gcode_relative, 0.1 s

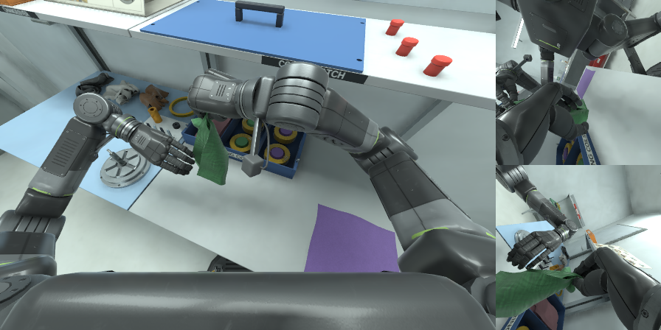R 385 95 326, 56 31 -77, 11 89 44, 0, tips 14 42 123, 22 51 126, 3 50 127, -12 47 122, -27 49 109. L 341 189 178, 11 -51 -85, 69 66 -31, 36, tips 15 -22 124, 21 -72 125, 4 -72 125, -12 -72 122, -28 -74 109. Base. Head 0 54. Camera 82 2 575, 55 0 -83, 0 -100 0

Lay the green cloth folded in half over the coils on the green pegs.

T2 G91 G1 X-0.1 Y2.0 Z0.9 A0.0 B0.0 C0.0 S39.4
T2 M100 (thumb) 0.3 3.5 0.2
T2 M100 (index) -0.2 -3.4 0.1
T2 M100 (middle) 0.0 -3.6 1.0
T2 M100 (ring) 0.0 -3.5 0.0
T2 M100 (little) 0.0 -3.4 0.0
